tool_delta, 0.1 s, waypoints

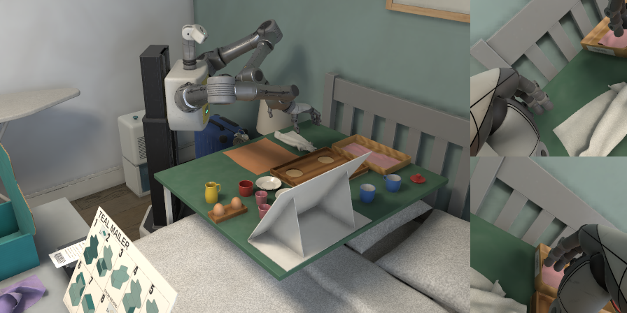R 308 843 1882, 27 95 12, 87 -30 39, 73, tips 11 6 134, 25 94 136, 6 97 135, -12 98 132. L 203 842 2035, 11 99 4, -93 12 -35, 72, tips 11 -7 134, 25 -93 136, 7 -97 136, -11 -96 132. Base. Camera 978, -1 47 88, 100 1 0

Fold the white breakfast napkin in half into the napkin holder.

R500502520496500501482t502510500i500490500m500489500r500489500 L499500518502501500483t501491500i500510500m500511500r500511500 B500500500
